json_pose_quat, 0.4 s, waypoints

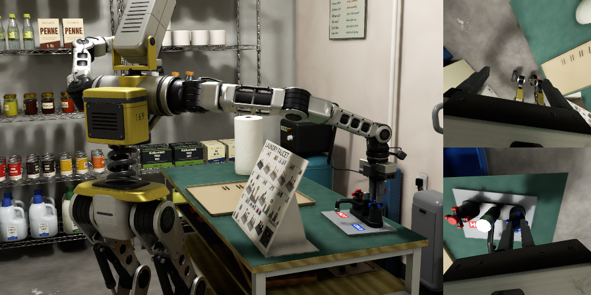R 274 -726 100, 0 0 -100, -57 -82 0, 15. L 511 264 410, 0 0 -100, 2 -100 0, 110. Base. Camera -1358 -988 581, 88 43 -19, 44 -90 -2
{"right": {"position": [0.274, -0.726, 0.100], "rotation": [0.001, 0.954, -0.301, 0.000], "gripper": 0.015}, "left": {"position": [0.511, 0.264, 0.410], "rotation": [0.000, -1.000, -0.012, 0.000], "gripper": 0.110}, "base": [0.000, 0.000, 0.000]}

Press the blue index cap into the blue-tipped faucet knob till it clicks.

{"right": {"position": [0.275, -0.726, 0.101], "rotation": [0.001, 0.954, -0.301, 0.001], "gripper": 0.030}, "left": {"position": [0.511, 0.264, 0.409]}}
